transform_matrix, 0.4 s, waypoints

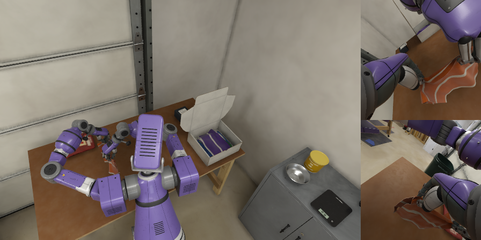R 359 175 258, 0 -1 -100, -20 98 -1, 0, tips 16 43 122, 22 58 125, 4 57 124, -13 53 122. L 498 204 257, 0 0 -100, -19 98 0, 0, tips 16 -49 121, 19 -58 125, 4 -51 123, -13 -51 121. Base. Camera -488 106 1390, 65 -28 -70, -32 -94 8
right matrix: -0.980 -0.200 0.000 0.359 -0.200 0.980 -0.008 0.175 0.001 -0.008 -1.000 0.258; gripper: 0.000; thumb: 0.016 0.043 0.122; index: 0.022 0.058 0.125; middle: 0.004 0.057 0.124; ring: -0.013 0.053 0.122
left matrix: -0.981 -0.195 -0.001 0.498 -0.195 0.981 -0.001 0.204 0.001 -0.001 -1.000 0.257; gripper: 0.000; thumb: 0.016 -0.049 0.121; index: 0.019 -0.058 0.125; middle: 0.004 -0.051 0.123; ring: -0.013 -0.051 0.121
base: 0.000 0.000 0.000

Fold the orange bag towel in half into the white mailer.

right matrix: -0.980 -0.197 -0.002 0.358 -0.197 0.980 -0.010 0.178 0.004 -0.009 -1.000 0.258; thumb: 0.017 0.057 0.115; index: 0.021 0.045 0.120; middle: 0.004 0.052 0.122
left matrix: -0.979 -0.205 0.003 0.497 -0.205 0.979 0.000 0.206 -0.003 -0.001 -1.000 0.257; thumb: 0.020 -0.076 0.104; index: 0.020 -0.035 0.115; middle: 0.005 -0.045 0.120; ring: -0.013 -0.052 0.121
